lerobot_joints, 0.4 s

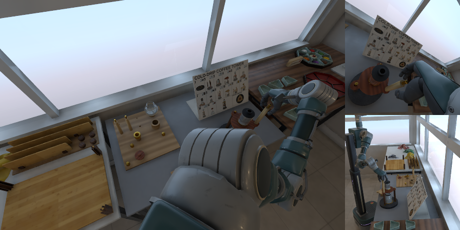R joints -36 20 106 89 54 -84 -35, -85 -677 298, 0 0 -100, 57 -82 0, 38, tips 15 21 125, 24 74 126, 6 73 125, -10 41 61, -22 39 56. Torso joints 850. Base. Head -61 53. Camera 83 -71 844, 29 -53 -80, -88 -48 0
{"j1.pos": -35.8, "j2.pos": 19.6, "j3.pos": 106.4, "j4.pos": 88.9, "j5.pos": 54.0, "j6.pos": -83.7, "j7.pos": -34.6, "grip.pos": 39, "thumb_x.pos": 14.7, "thumb_y.pos": 20.7, "thumb_z.pos": 124.7, "index_x.pos": 24.0, "index_y.pos": 73.6, "index_z.pos": 125.9, "middle_x.pos": 5.8, "middle_y.pos": 73.4, "middle_z.pos": 125.4, "ring_x.pos": -10.0, "ring_y.pos": 41.0, "ring_z.pos": 61.4, "little_x.pos": -21.6, "little_y.pos": 39.2, "little_z.pos": 56.3, "t1.pos": 850.4, "forward.pos": 0.0, "left.pos": 0.0, "turn_left.pos": 0.0, "pan.pos": -61.3, "tilt.pos": 52.8}

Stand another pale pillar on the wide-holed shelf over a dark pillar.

{"j1.pos": -36.2, "j2.pos": 20.0, "j3.pos": 106.6, "j4.pos": 89.0, "j5.pos": 54.2, "j6.pos": -84.2, "j7.pos": -34.2, "grip.pos": 40, "thumb_x.pos": 14.8, "thumb_y.pos": 21.0, "thumb_z.pos": 124.7, "index_x.pos": 23.9, "index_y.pos": 73.8, "index_z.pos": 125.8, "middle_x.pos": 5.8, "middle_y.pos": 73.6, "middle_z.pos": 125.3, "ring_x.pos": -9.9, "ring_y.pos": 40.9, "ring_z.pos": 64.6, "little_x.pos": -21.4, "little_y.pos": 38.9, "little_z.pos": 59.1, "t1.pos": 850.4, "forward.pos": -0.1, "left.pos": 0.0, "turn_left.pos": 0.0, "pan.pos": -61.2, "tilt.pos": 52.8}
